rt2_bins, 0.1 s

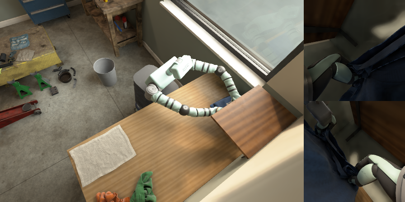R 815 99 61, 55 10 -83, 81 15 56, 4, tips 9 27 105, 18 42 106, 2 45 108. L 867 287 61, 55 11 -83, -81 -15 -56, 0, tips 17 -31 104, 18 -44 106, 4 -39 104. Base. Camera 636 -752 1342, -33 36 -88, 70 71 3

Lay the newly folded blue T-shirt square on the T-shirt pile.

0 128 128 129 128 128 128 178 128 117 130 129 138 128 128 133 127 129 128 129 128 128 128 180 127 139 129 129 119 128 128 124 128 128 128 128
